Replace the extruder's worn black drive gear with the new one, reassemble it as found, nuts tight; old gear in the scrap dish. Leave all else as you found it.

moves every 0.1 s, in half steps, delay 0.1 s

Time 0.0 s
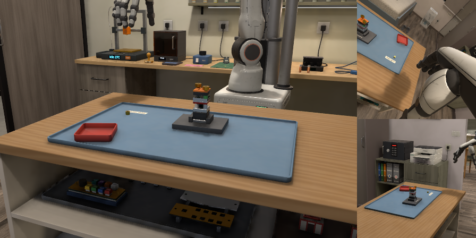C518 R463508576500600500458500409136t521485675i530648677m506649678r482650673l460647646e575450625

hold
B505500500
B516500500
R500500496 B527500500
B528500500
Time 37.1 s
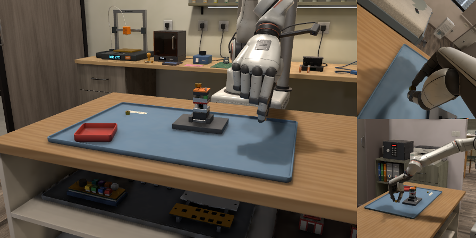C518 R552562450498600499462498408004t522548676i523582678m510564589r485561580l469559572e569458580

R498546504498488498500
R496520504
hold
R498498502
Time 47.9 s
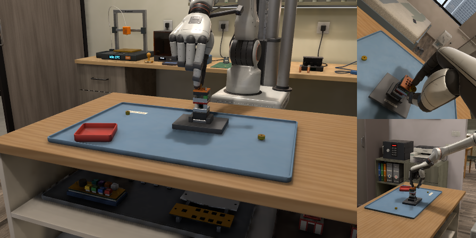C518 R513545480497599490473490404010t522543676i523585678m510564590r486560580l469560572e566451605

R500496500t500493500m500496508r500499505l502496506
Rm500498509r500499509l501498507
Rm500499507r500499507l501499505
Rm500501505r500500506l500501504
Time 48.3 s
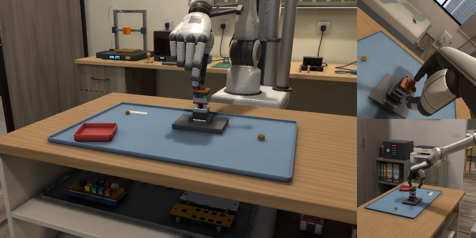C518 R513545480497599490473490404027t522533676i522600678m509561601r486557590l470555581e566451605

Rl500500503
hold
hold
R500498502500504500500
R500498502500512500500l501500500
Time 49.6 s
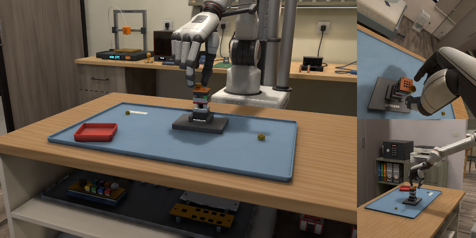C518 R513545480495599491442490419027t522532676i522600678m509562605r486557594l470555585e568451607

R500500502502534502500
R500500502502534500500
R500498500500532500500
R500500502500530502500
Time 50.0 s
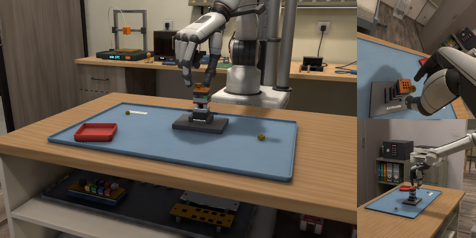C518 R513545480492599493421490439027t522532676i522600678m509562605r486557594l470555585e568451603

R500502502502524502500
R500500502502516500500
R500500502502508500500
hold
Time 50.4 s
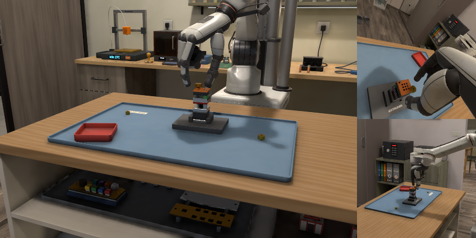C518 R513545480491599494411489455027t522532676i522600678m509562605r486557594l470555585e568452599

hold
R500498502500500500500
Rt500501500i500499500
Rt500505500i500496500
hold
Rt500504500i500495500
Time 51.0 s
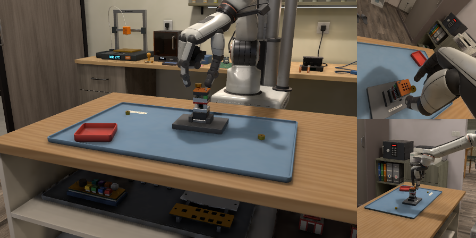C518 R513545480491599495411489456025t522534676i522599678m509562605r486557594l470555585e568452599

Rt499504500i499495500
Ri499495500
Rt500504500i500495500
Rt500504500i500494500
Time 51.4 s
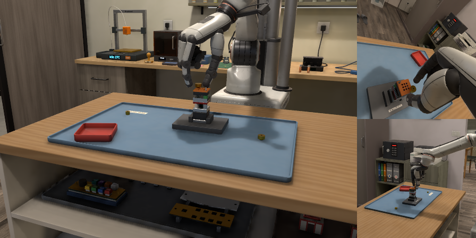C518 R513545480491599495411489456018t521539676i521594678m509562605r486557594l470555585e568452599

Rt500504500i500494500
Rt500504500i501494500
Rt500504500i501494500
Rt500504500i501494500
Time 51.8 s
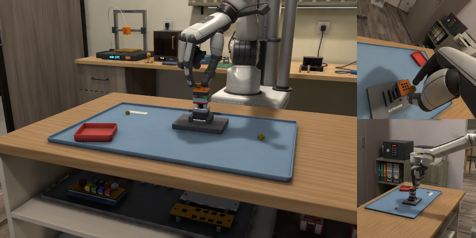C518 R513545480491599495411489456009t521544676i522587678m509562605r486557594l470555585e568452599

Rt500504500i500494500
Rt500502499i500497499
Rt501510497i502489496m500500498r500500497l500500498
Rt502518494i503482493m500500495r500500496l501500496
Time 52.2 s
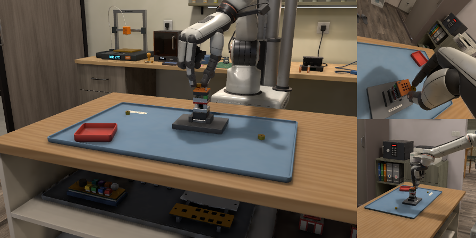C518 R513545480491599495411489456004t521546677i522582679m509562605r486557594l470555585e568452599

Rt502521493i504480492r500500496
Ri503479492m500500495r500500496l501501496
Rm500500496r500500496l501501496
Rt502520494m500500496r500500496
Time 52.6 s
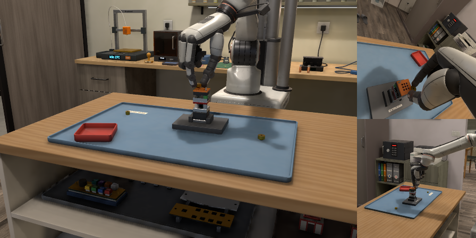C518 R513545480491599495411489456002t521548676i523581678m509562599r486557588l470556579e568452599

Rm500500496r500501496l500501497
Rm500500496r500501496l500501497
Rm500500496r499501496l500501497
Rm500500496r499501497l500501497
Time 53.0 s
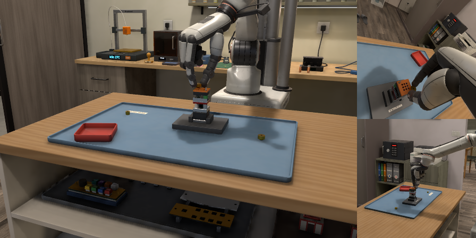C518 R513545480491599495411489456002t521548676i523581678m509562594r486558584l470557576e568452599

hold
R500498502500496500500m500501497r500502498l500501498
R500498502500490500500
R498498504500484500500
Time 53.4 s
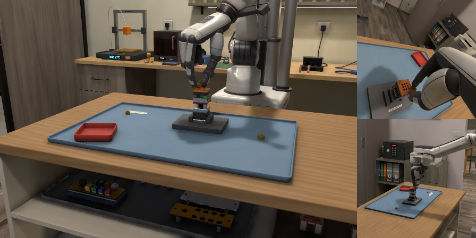C518 R513545480491599495412489454003t522548676i523581678m510563590r486559580l469559572e568452599

R498498502498480500500r499502499
R500500502498474500500
R500500502500472498500
R498500502500472498500
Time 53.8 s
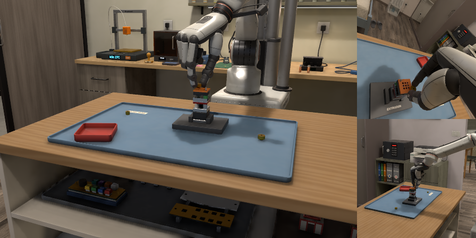C518 R513545480491599494421489439003t522548676i523581678m510564589r485561579l469559572e568452603

R500500504500470500500
R500500504498470500500
R498500502498470498500
R498500502500470498500
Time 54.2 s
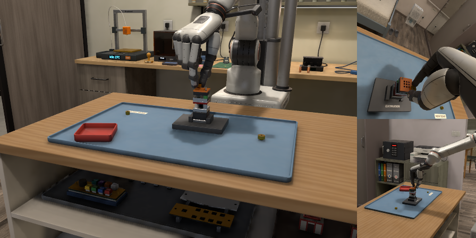C518 R513545480493599492437489423003t522548676i523581678m510564589r485561579l469559572e568451606

R500500504500470498500
R500500504498470500500
R498500502498470500500
R498500502500472498500
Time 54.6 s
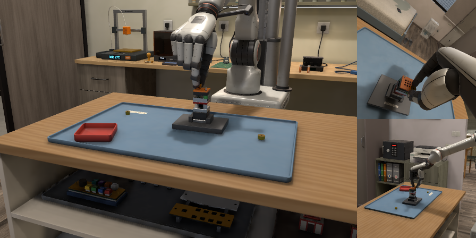C518 R513545480495599491457489411003t522548676i523581678m510564589r485561579l469559572e568451607

R500500502500474498500
R500500502500480498500
R500500502500486498500
R500500502500492498500t499520494i504479492
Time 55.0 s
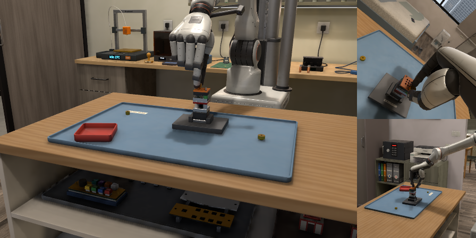C518 R513545480497599490473490404003t523548676i523581678m510564589r485561579l469559572e566451606

hold
hold
Rt500517495i502482494
Rt501507498i501492498
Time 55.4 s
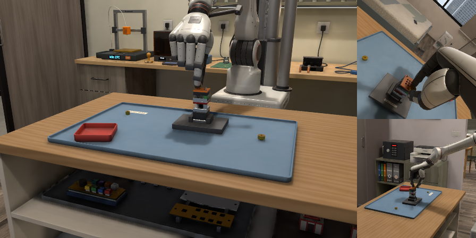C518 R513545480497599490475490404003t521548676i523581678m510564589r485561579l469559572e566451605

Rt501500500i500500499
Rt500499500i500501500
Rt500498500i500501500
R500498502t500498500i500502500
Rt500496500i500504500m500500501r500500501l500500501
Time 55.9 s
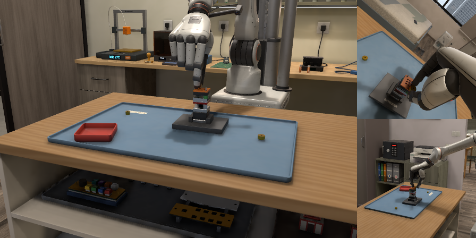C518 R513545480498599490475490404006t522547677i523583679m510563589r485561579l469559572e566451605

Rt500491500i499513499m500500503r500499502l500499502
Rt500487500i499516499m499498510r500497508l501497507
Rt500491500i499512500m499499507r500498505l502496507
Ri499505500m500497507r501496506l501498507
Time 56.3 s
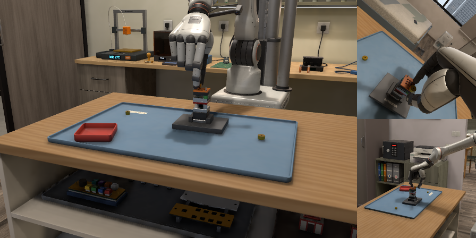C518 R513545480498599490475490404021t522537677i522595678m509563593r486559583l469557575e566451605

Rm500498505r501497505l501500505
Rm500499505l500501504
Rr500500503l501500503
Rm500501502l500500502
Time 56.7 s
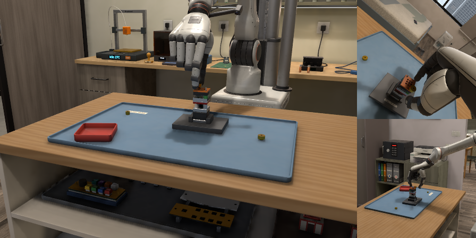C518 R513545480498599490475490404026t522533677i521601678m509560601r487555590l470555582e566451605

Rm500501502r499501502
Rm500501502
Rm500501502r500501502
R500494504502500500500r500501501
R501490506506500499500
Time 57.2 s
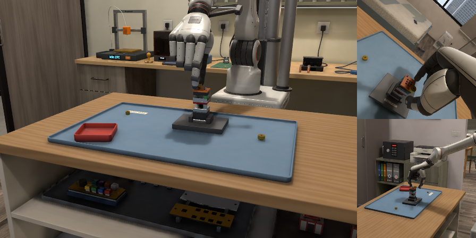C518 R513545480498599490475490404027t522533677i521601678m509561605r486557594l469556585e566451605

R501490508510500497500
R501494510512500497500
R499498508510500497500
R501502508508500499500
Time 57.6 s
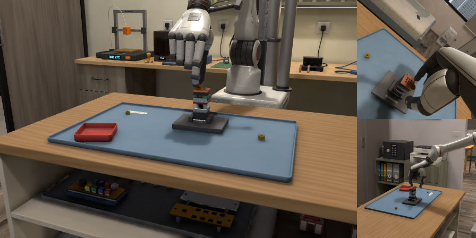C518 R513543482499600496475496403027t522533677i521601678m509561605r486557594l469556585e566451605

hold
hold
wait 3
R502500502
hold
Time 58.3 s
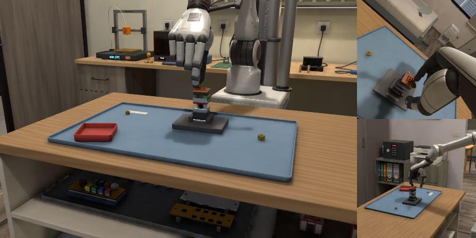C518 R513544483500600500474500403027t522533677i521601678m509561605r486557594l469556585e565452604

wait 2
R500500500
R500502500
R500504502
R500504502
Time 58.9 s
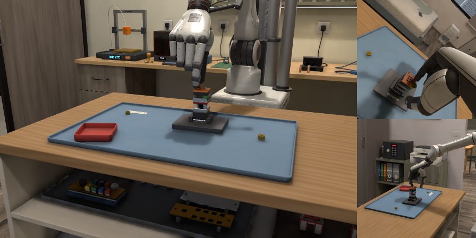C518 R513544483500600500474500403027t522533677i521601678m509561605r486557594l469556585e565452603

R498504502
R500506502
R500498502
Ri500500501
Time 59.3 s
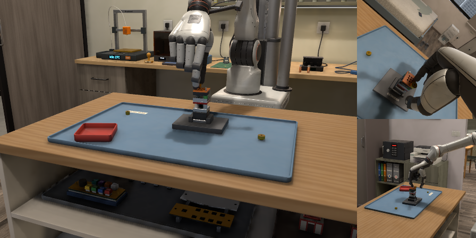C518 R513545482499600499474499403027t522533677i521600678m509561605r486557594l469556585e565452603

hold
hold
hold
Ri500499500
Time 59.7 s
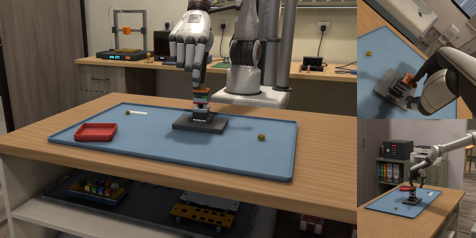C518 R513545483500600499474499403027t522533677i522600678m509561605r486557594l469556585e565452603

R508498503
R523494506
R529492511i500499499
R520494522500500498500
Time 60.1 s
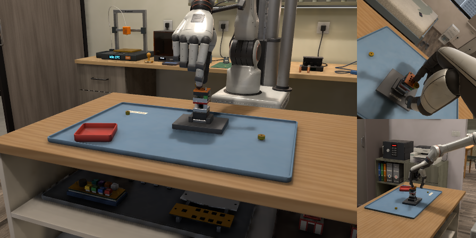C518 R516544483500600500474500403027t522533677i522600678m509561605r486557594l469556585e566451605

R509500531
R505500532i500501500
R501500528
R491500525i499498500
